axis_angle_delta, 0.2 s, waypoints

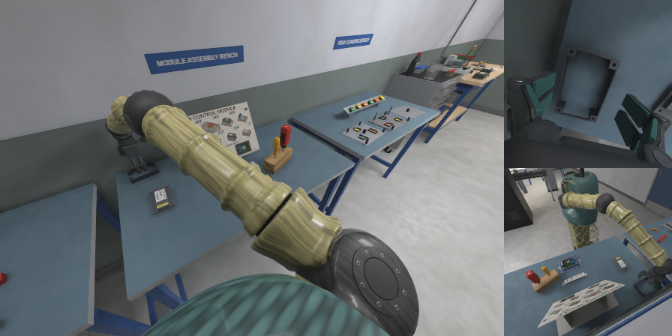R 1015 -94 912, 1 1 -100, -100 9 0, 106. Base. Head -43 42. Camera 111 -57 1514, 54 -51 -67, -68 -73 0

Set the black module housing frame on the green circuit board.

position: 0.3 0.1 -1.9
head: 0.2 0.0
